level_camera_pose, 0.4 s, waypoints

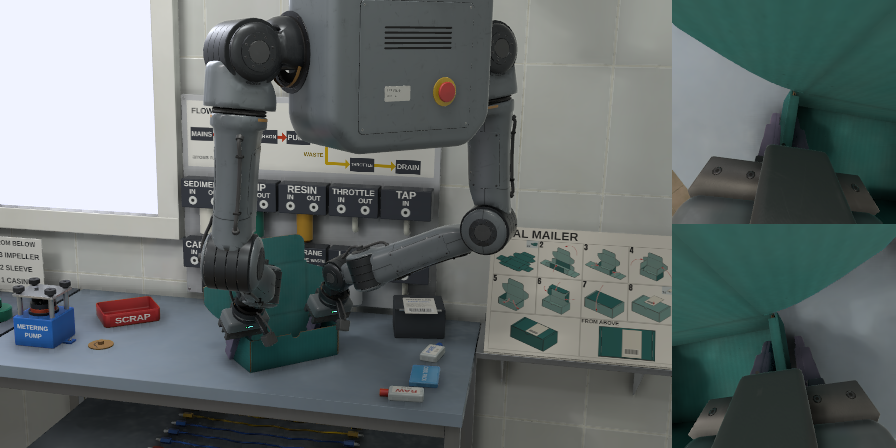R -35 710 1904, -26 86 44, 86 0 50, 30. L -217 710 1799, -26 86 44, 86 0 51, 14. Base. Camera 731, 0 23 97, 100 -1 0
R491677726474586544586500550030 L446678700474586544586500551014 B500500500

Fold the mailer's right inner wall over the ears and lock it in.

R492679726473585546587500550040 L447680700473585545586500551040
